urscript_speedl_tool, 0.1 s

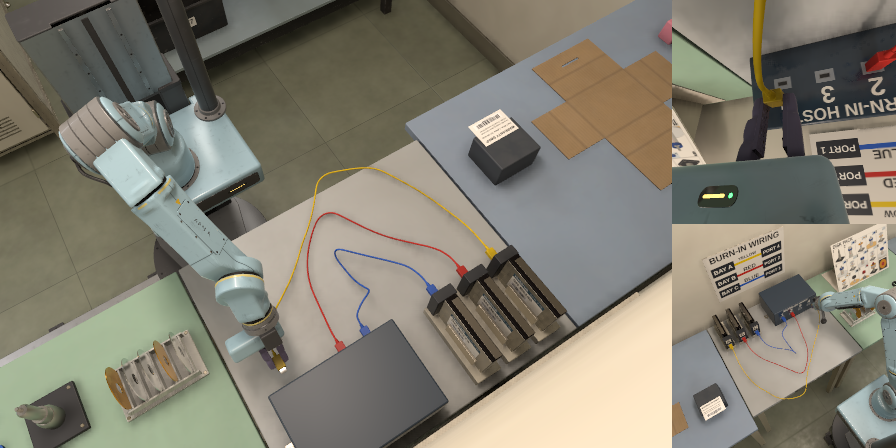R -142 1020 228, 30 82 -49, 86 0 52, 17. Base. Camera 1981, -3 89 45, 100 3 0

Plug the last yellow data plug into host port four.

speedl(in_tool([0.011, 0.007, 0.078, 0.00, 0.00, 0.00]), a=5)
rq_move(255)
set_base([0.000, 0.000, 0.00])
